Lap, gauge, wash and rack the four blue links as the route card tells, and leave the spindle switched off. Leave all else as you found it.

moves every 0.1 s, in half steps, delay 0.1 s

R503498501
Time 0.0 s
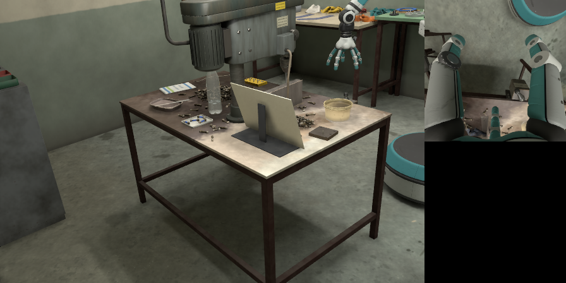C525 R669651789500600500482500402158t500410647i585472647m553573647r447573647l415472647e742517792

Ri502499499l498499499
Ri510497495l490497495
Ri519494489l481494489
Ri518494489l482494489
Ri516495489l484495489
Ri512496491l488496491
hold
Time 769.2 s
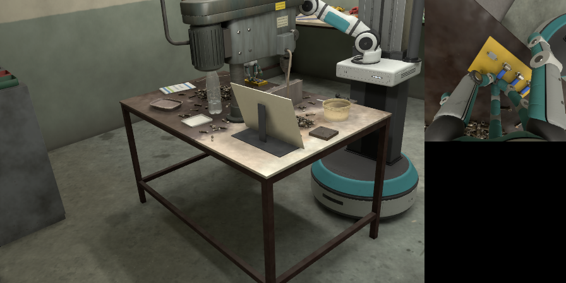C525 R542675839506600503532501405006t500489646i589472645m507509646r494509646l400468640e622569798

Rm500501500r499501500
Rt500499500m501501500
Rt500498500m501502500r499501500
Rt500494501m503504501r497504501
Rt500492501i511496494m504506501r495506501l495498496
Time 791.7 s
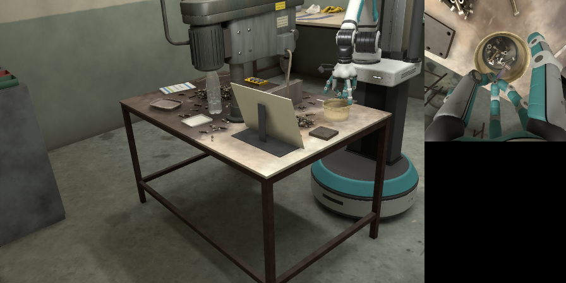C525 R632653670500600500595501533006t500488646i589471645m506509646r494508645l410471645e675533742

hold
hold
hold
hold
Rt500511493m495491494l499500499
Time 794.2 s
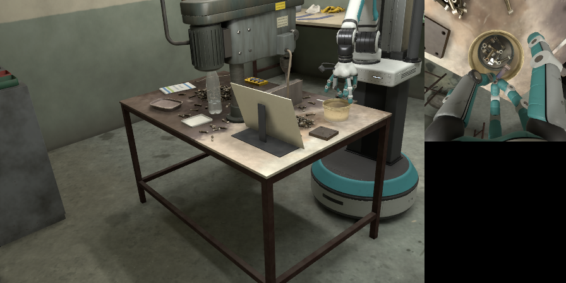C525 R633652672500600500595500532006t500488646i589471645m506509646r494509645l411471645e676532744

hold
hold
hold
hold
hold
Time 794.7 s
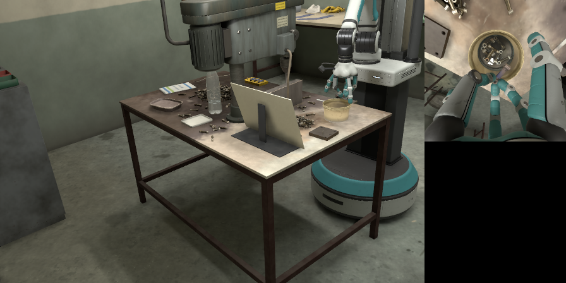C525 R633652672500600500595500532006t500488646i589471645m506509646r494509645l411471645e676532744

hold
hold
hold
hold
hold
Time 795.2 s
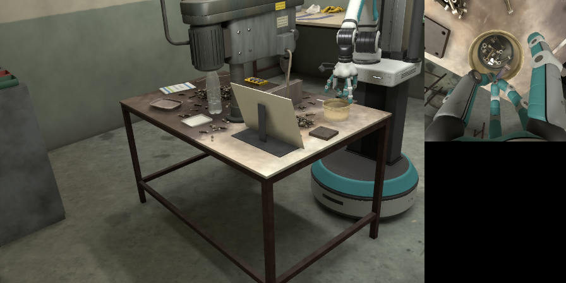C525 R633652672500600500595500532006t500488646i589471645m506509646r494509645l411471645e676532744

hold
hold
hold
hold
R487508506500498500500
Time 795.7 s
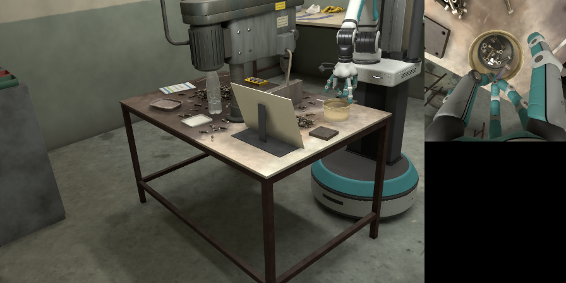C525 R633652672500600500595500532006t500488646i589471645m506509646r494509645l411471645e676532744

R476520510499496498500
R475536515501494485500
R480546515503494472500
R494550513507498464500
R508548510508500461500
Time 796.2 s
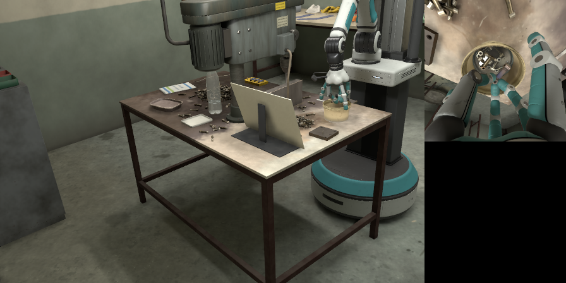C525 R628661675515599502592485536006t500488646i589471645m506509646r494509645l411471645e669536739

R513544508508500468500
R510540505506500479500
R506532504505500490500
R503524503504498494500
R501516502498500494500
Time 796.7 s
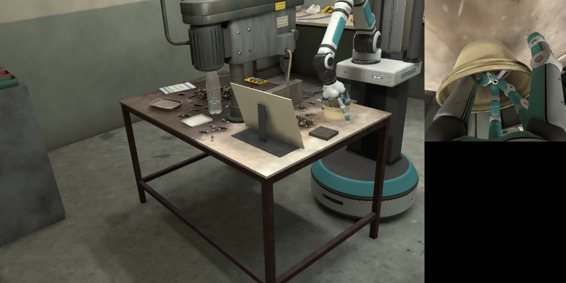C525 R631673676536593509587463534006t500488646i589471645m506509646r494509645l411471645e657544728

R501510504495502491500
R503504508499500490500
R503502508503498490500
R499502504501500497500
R498502501498502505500
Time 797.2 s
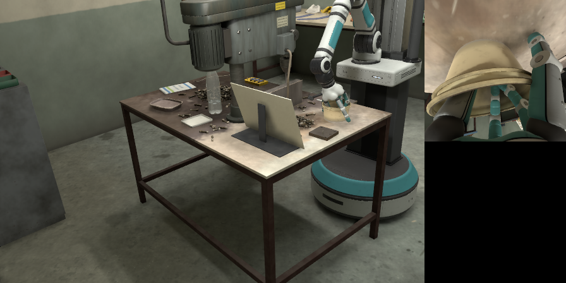C525 R632674676542591509584458535006t500488646i589471645m507509646r494509645l411470645e654547726

R497502499494504508500
R499500498492504507500
R501500502498502501500
R502500506504498492500
R504500507507496489500
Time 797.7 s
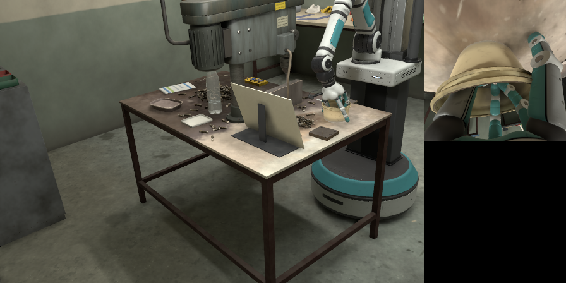C525 R631674676538592506586462534006t500488646i589471645m506509646r494509645l411471645e655545728

R503502508508496491500
R501502504501498497500
R500502500495502504500
R497500499494506506500
R499500498494504506500
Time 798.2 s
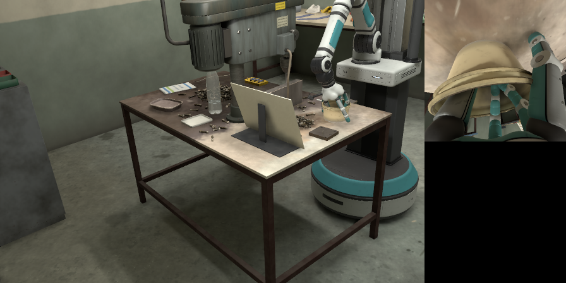C525 R631674676539592507585461535006t500488646i590471645m506509646r494509645l411471645e655546727

R501500502498500501500
R502500506504498494500
R503500508508496491500
R503502508505496490500
R501502504501500496500
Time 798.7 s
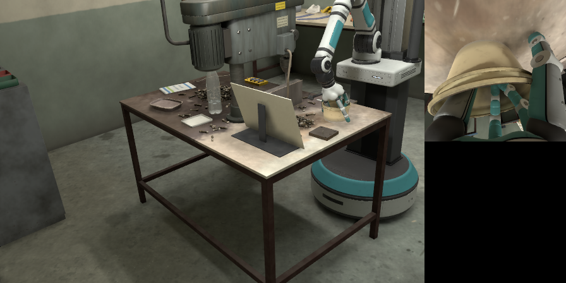C525 R632674676541591509584459535006t500488646i590471645m506509646r494509645l411471645e654547727

R500502500495504504500
R499500498492504509500
R499500498494504508500
R501500502498502501500
R502500506504498492500
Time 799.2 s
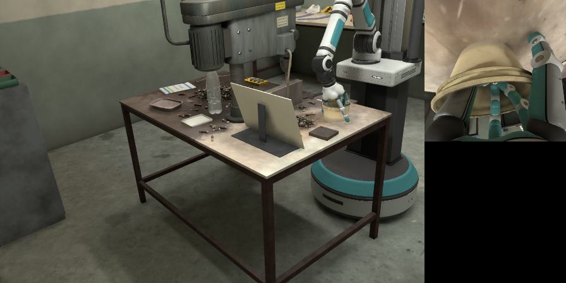C525 R631674675537593505587464534006t500488646i590471645m506509646r494509645l411471645e656545728

R503500508507496489500
R503502508507496489500
R501502504501498497500
R498502501496502506500
R499500498494504506500
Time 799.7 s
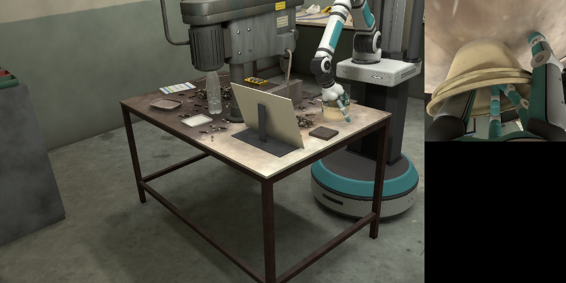C525 R631674676540591508585460535006t500488646i590471645m506509646r494509645l411471645e654547726

R499500498494504506500
R500500500498502501500
R504500505504498494500
R503500508507496489500
R503500508505496490500
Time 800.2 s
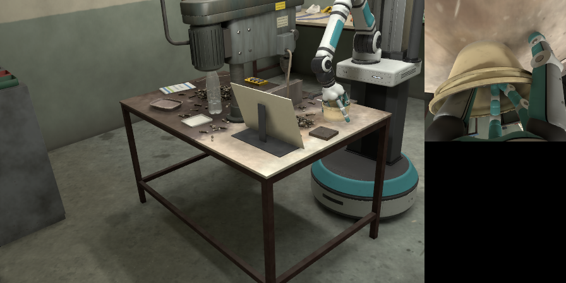C525 R631674676539592507586461534006t500488646i590471645m506509646r494509645l411471645e655546727

R501502504501498497500
R500502500495502504500
R499500498492504507500
R497500499494504508500
R500500500499502503500
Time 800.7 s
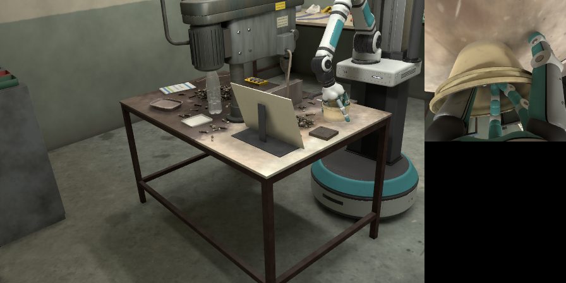C525 R631674676538592505586463535006t500488646i590471645m506509646r494509645l411471645e655546728

R504500505504498492500
R503500508507496489500
R503500508508496491500
R501502504501498497500
R500502500495502504500
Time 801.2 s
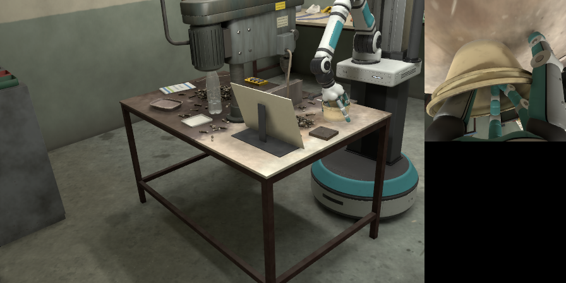C525 R632674676541591510584458535006t500488646i590471645m506509646r494509645l411470645e654547726

R497500499492504507500
R497500499494504506500
R500500500498502501500
R504500505504498494500
R504500507508496491500
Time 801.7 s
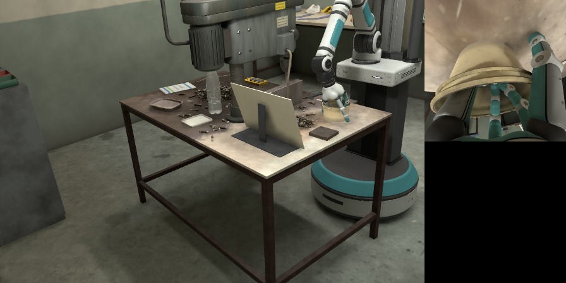C525 R631674676538592506586462534006t500488646i590471645m506509646r494509645l411471645e655545728

R503502508507496489500
R501502504501500496500
R498502501495502504500
R497500499492504509500
R499500498492504509500
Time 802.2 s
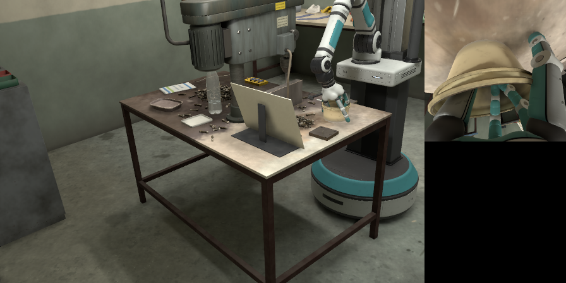C525 R631674676540591508585460535006t500488646i590471645m506509646r494509645l411471645e655546727

R502500499498502501500
R504500505504498492500
R503500508507496489500
R503500508507496489500
R501502504501498497500
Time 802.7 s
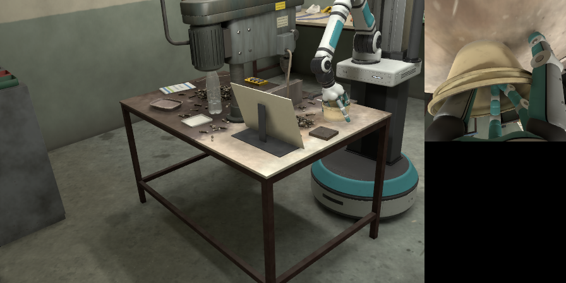C525 R632674676541591509584459534006t500488646i590471645m506509646r494509645l411471645e654546727

R498502501495502504500
R497500499492504507500
R497500499494504506500
R500500500498502501500
R504500505504498494500
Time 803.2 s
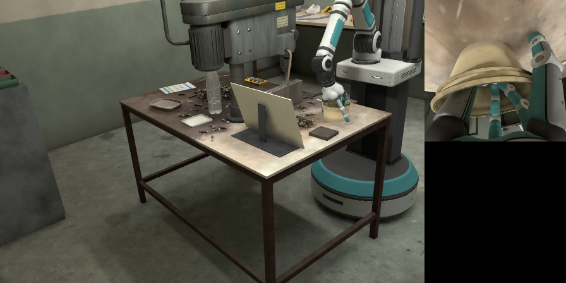C525 R631674676537593505586463534006t500488646i590471645m506509646r494509645l411471645e655545728

R504500507508496491500
R503502508507496489500
R501502504501498496500
R498502501495502504500
hold
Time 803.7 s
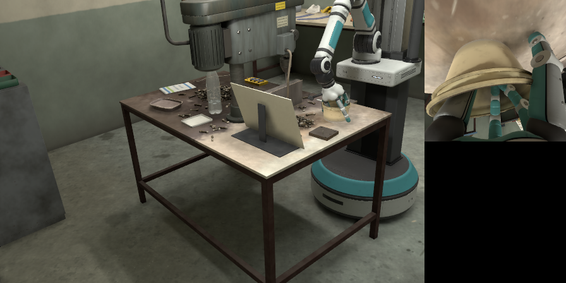C525 R632674676541591509584458535006t500488646i590471645m506509646r494509645l410470645e654547726

hold
hold
hold
R500500500495502504500
R499500498494504506500
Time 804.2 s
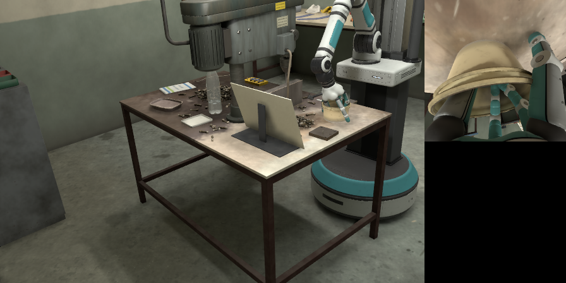C525 R631674676540591507585460534006t500488646i590471645m506509646r494509645l411471645e655546727

R501500502498502501500
R504500505504498494500
R504500507508496491500
R503502508505496490500
R501502504501498496500
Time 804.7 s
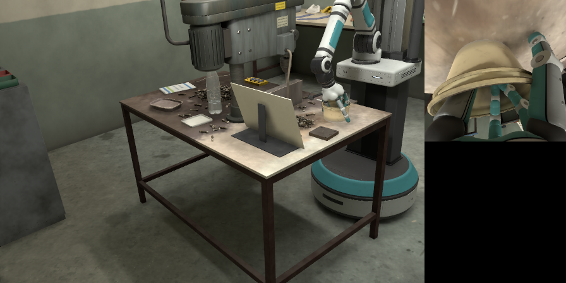C525 R632674676541591509584459534006t500488646i590471645m506509646r494509645l411471645e654546727

R498502501495502504500
R497500497492504509500
R499500498494504508500
R501500502498502501500
R502500506502498495500
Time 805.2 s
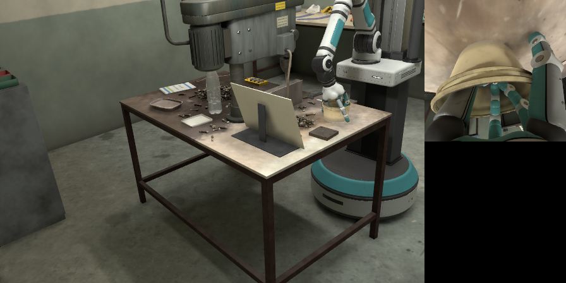C525 R631674676537593505587464534006t500488646i590471645m506509646r494509645l411471645e656545728

R501496504506496498500
R501492502506498504500
R498484501502500506500
R498472501498500505500
R496462501495500510500
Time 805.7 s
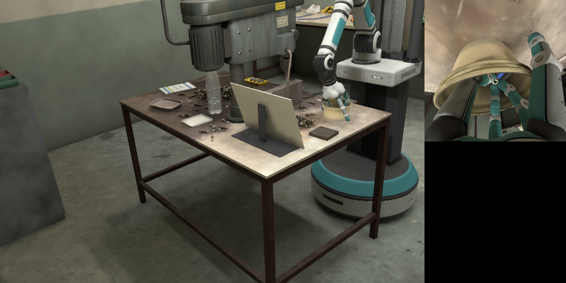C525 R631672676535593509587464534006t500488646i589471645m506509646r494509645l411471645e656545728

R493454498494500519500
R489450498492500532500
R486448496491500541500
R488458496493500536500
R490472497494500527500
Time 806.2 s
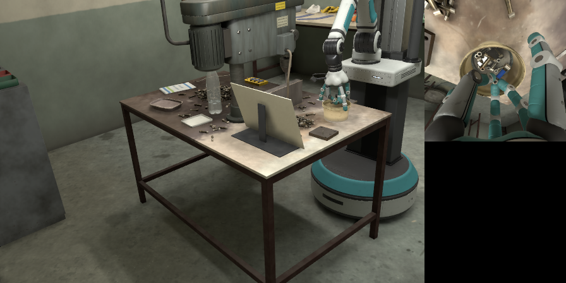C525 R628660675510600502593490536006t500488646i589471645m506509646r494509645l411471645e668536738

R494486500497500516500
hold
hold
hold
hold
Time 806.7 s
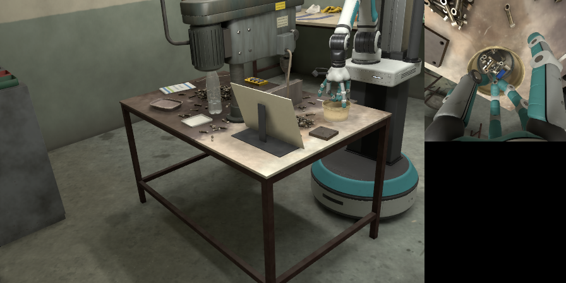C525 R626658674500600500593500536006t500488646i589471645m506509646r494509645l411471645e672534742

hold
hold
hold
hold
hold
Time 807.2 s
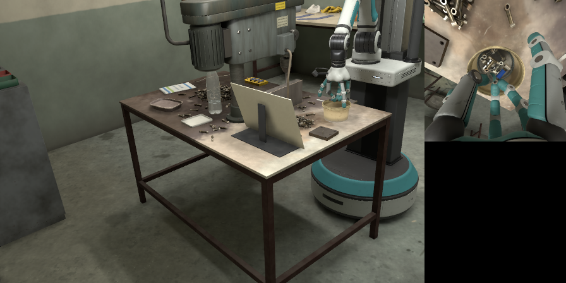C525 R626658674500600500593500536006t500488646i589471645m506509646r494509645l411471645e672534742

hold
hold
hold
hold
hold
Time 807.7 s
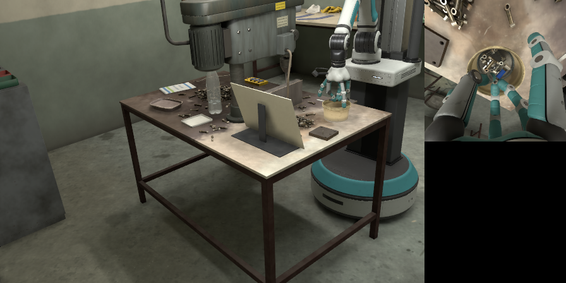C525 R626658674500600500593500536006t500488646i589471645m506509646r494509645l411471645e672534742

hold
hold
hold
hold
hold
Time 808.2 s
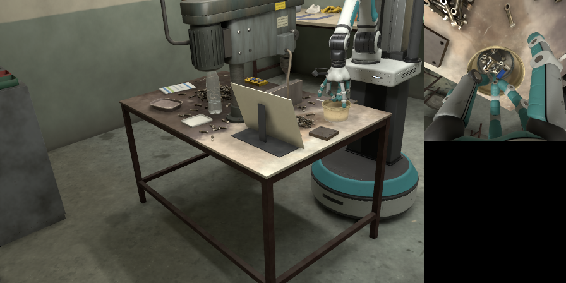C525 R626658674500600500593500536006t500488646i589471645m506509646r494509645l411471645e672534742

hold
hold
hold
hold
hold
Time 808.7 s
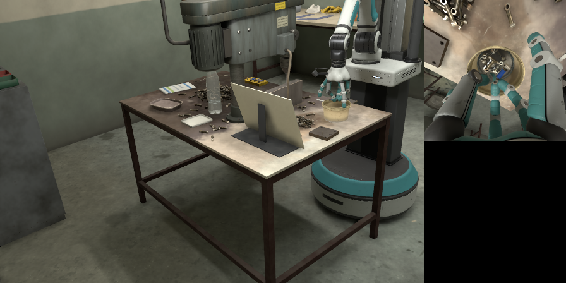C525 R626658674500600500593500536006t500488646i589471645m506509646r494509645l411471645e672534742

hold
hold
hold
hold
hold
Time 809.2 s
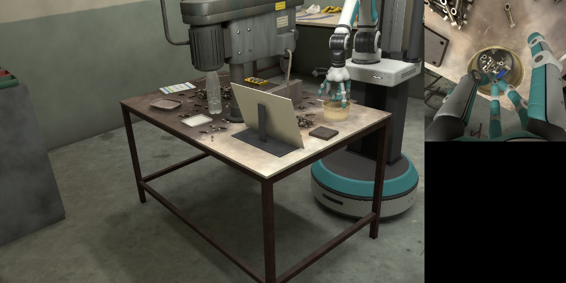C525 R626658674500600500593500536006t500488646i589471645m506509646r494509645l411471645e672534742

hold
hold
hold
hold
R501492515500510500500
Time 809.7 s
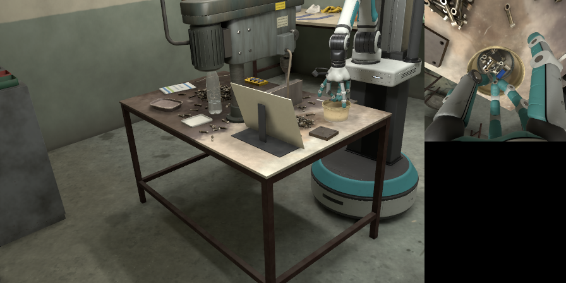C525 R626658674500600500593500536006t500488646i589471645m506509646r494509645l411471645e672534742

R500486530500522500500
R501474552498536501500
R502466575500548500500
R501464595500552500500
R499468608500546500500
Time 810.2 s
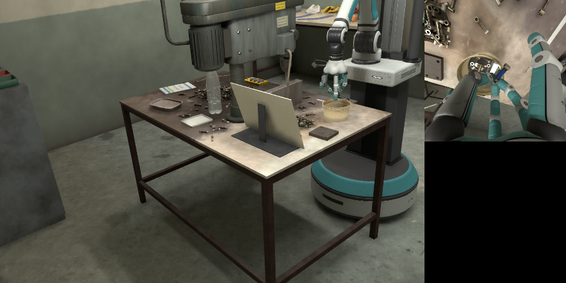C525 R626652687500600499600500505006t500488646i589471645m506509646r494509645l411471645e677531751

R497474615500532500500
R495480616500518500500
R494484618502508499500
R492486619502504499500
R487488618502504499500
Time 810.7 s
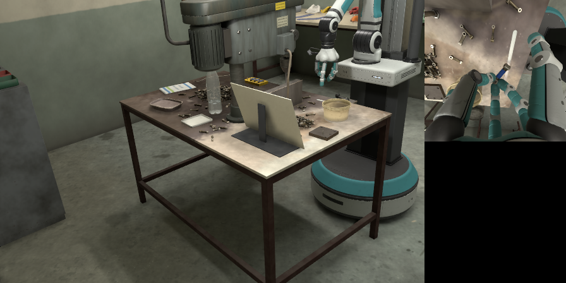C525 R625646719500600498598500483006t500488646i589471645m506509646r494509645l411471645e692528769

R483492618502504499500
R479498617502504499500
R472502615503504501500
R467506613503504501500
R462510612502504499500
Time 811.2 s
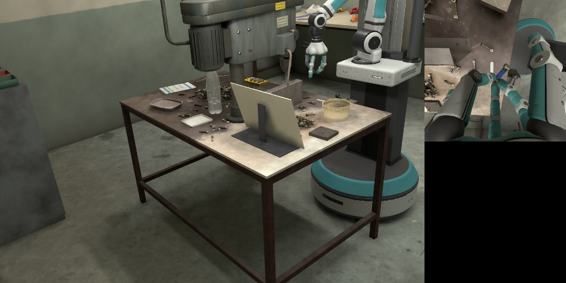C525 R619645750500600498597500478006t500488646i589471645m506509646r494509645l411471645e704529771

R455512610502508499500
R450512608503514501500
R441514600503524501500
R431516595502532499500
R421516590502540499500
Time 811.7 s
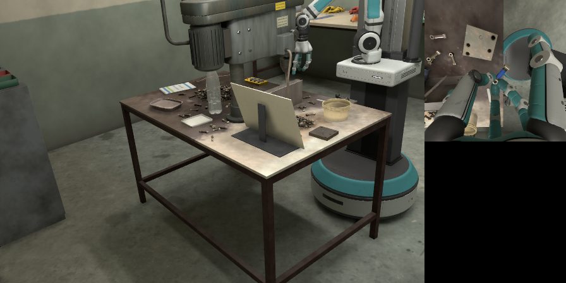C525 R608648776500600498594499465006t500488646i589471645m506509646r494509645l411471645e691528767

R418518587502544499500
R417518585502546499500
R415518586502546499500
R414518584503544501500
R414520584503540501500
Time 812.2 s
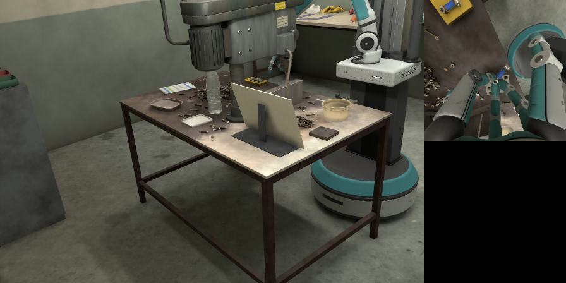C525 R584653803501600498569498427006t500488646i589471645m506509646r494509645l411471645e665532775

R414520582503532501500
R413520580503526501500
R413518580503522501500
R415518580502518499500
R414520578503516501500
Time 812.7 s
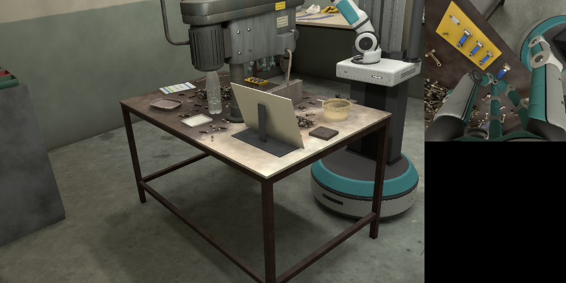C525 R563658823500600499548499412006t500488646i589471645m506509646r494509645l411471645e643544788

R416520575503514501500
R425516570501514502500
R437512557501512502500
R457508540503508501500
R473504526503506501500
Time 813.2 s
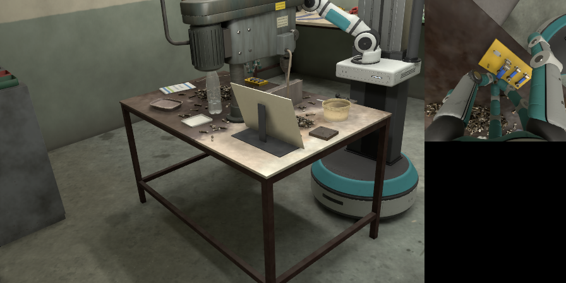C525 R540663843501600499534499406006t500488646i589471645m506509646r494509645l411471645e626565800

R487500513
hold
hold
hold
hold
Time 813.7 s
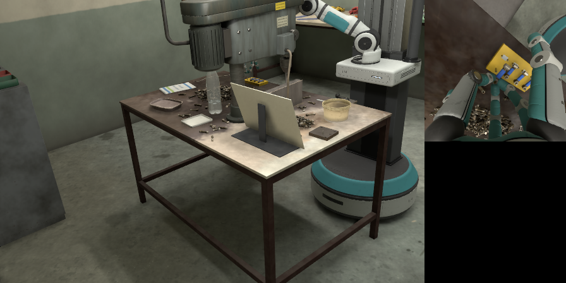C525 R537664846500600500532500405006t500488646i589471645m506509646r494509645l411471645e623569802

hold
R503498497
hold
hold
hold
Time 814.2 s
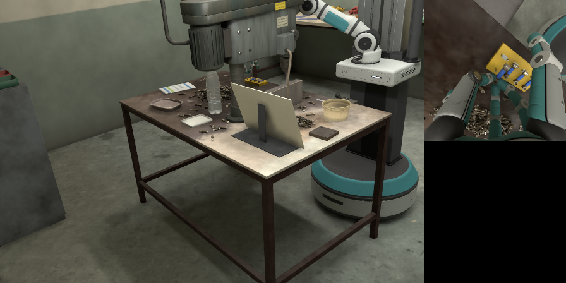C525 R537664846500600500532500405006t500488646i589471645m506509646r494509645l411471645e623569801

hold
hold
hold
hold
hold
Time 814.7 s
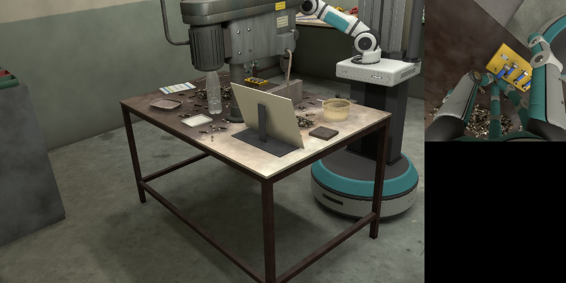C525 R537664846500600500532500405006t500488646i589471645m506509646r494509645l411471645e623569801

hold
hold
hold
hold
hold
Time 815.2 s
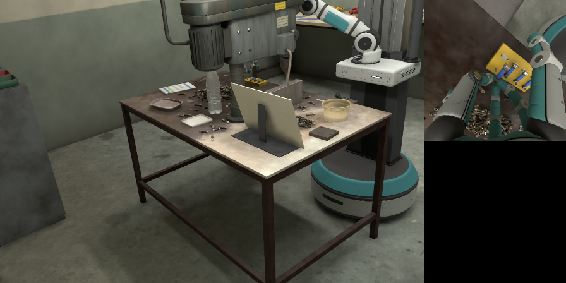C525 R537664846500600500532500405006t500488646i589471645m506509646r494509645l411471645e623569801

hold
hold
hold
hold
hold
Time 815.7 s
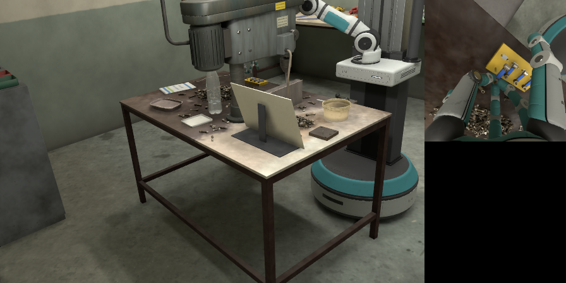C525 R537664846500600500532500405006t500488646i589471645m506509646r494509645l411471645e623569801

hold
hold
hold
hold
hold
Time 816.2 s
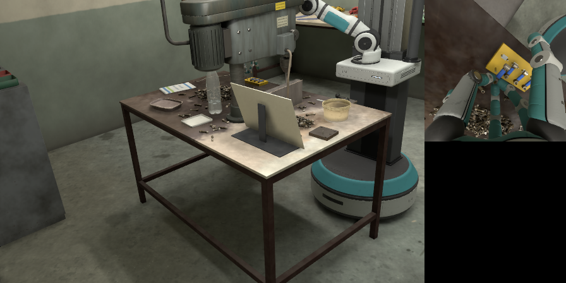C525 R537664846500600500532500405006t500488646i589471645m506509646r494509645l411471645e623569801

hold
hold
hold
hold
hold
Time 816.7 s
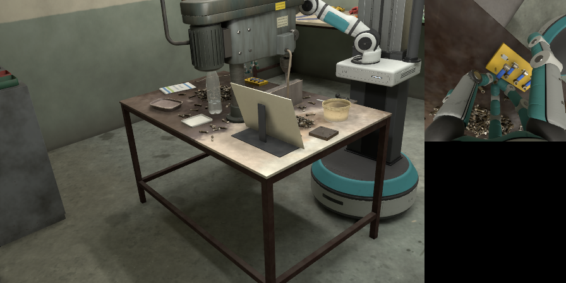C525 R537664846500600500532500405006t500488646i589471645m506509646r494509645l411471645e623569801

hold
hold
hold
hold
hold
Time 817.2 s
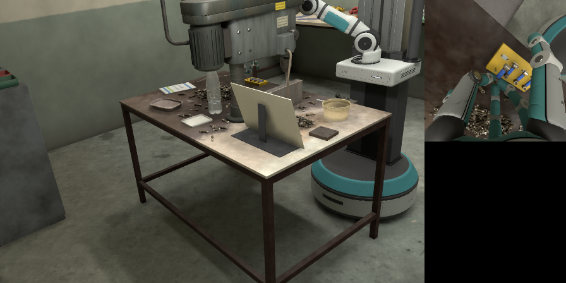C525 R537664846500600500532500405006t500488646i589471645m506509646r494509645l411471645e623569801

hold
hold
hold
R502510499502498495500
R503524501507496489500
